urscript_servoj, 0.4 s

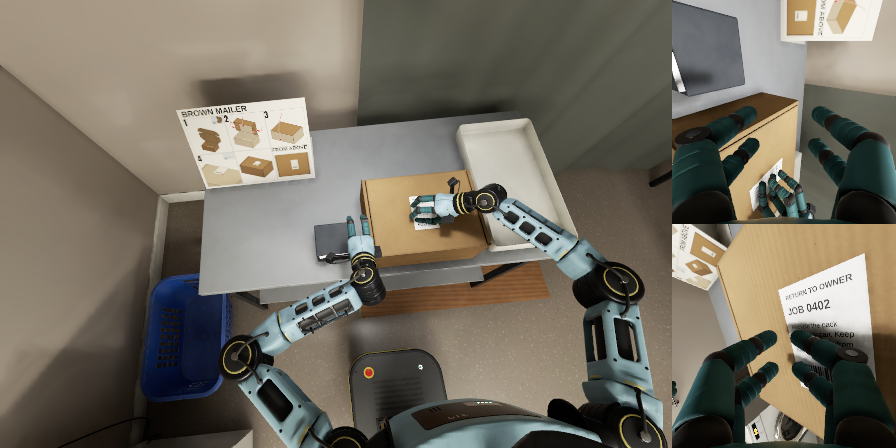R joints 81 31 -91 68 -63 48 -49, 621 -45 168, 21 66 -72, -22 -68 -69, 12, tips 18 -14 131, 19 14 131, -19 16 131, -19 -14 131. L joints 66 51 -73 125 24 -78 -107, 559 152 239, 82 -1 -57, 57 0 82, 51, tips 19 34 131, 19 -33 131, -19 -34 131, -19 34 131. Torso joints 721. Base. Camera 257 218 1060, 37 -1 -93, -10 -99 -3
servoj([1.4176, 0.5362, -1.5860, 1.1832, -1.1011, 0.8442, -0.8522]) # right
rq_move(228) # right
set_thumb([0.018, -0.014, 0.131]) # right
set_index([0.019, 0.014, 0.131]) # right
set_middle([-0.019, 0.016, 0.131]) # right
set_ring([-0.019, -0.014, 0.131]) # right
servoj([1.1475, 0.8816, -1.2741, 2.1729, 0.4194, -1.3638, -1.8644]) # left
rq_move(138) # left
set_thumb([0.019, 0.034, 0.131]) # left
set_index([0.019, -0.033, 0.131]) # left
set_middle([-0.019, -0.034, 0.131]) # left
set_ring([-0.019, 0.034, 0.131]) # left
set_torso([0.721])
set_base([0.000, 0.000, 0.0000])

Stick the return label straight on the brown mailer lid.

servoj([1.3965, 0.3159, -1.5100, 0.7353, -1.0229, 0.9881, -1.0777]) # right
set_middle([-0.019, 0.021, 0.133]) # right
servoj([1.1463, 0.9298, -1.2612, 2.1796, 0.4407, -1.3320, -1.8821]) # left
set_index([0.019, -0.033, 0.130]) # left
set_base([0.000, 0.000, 0.0001])
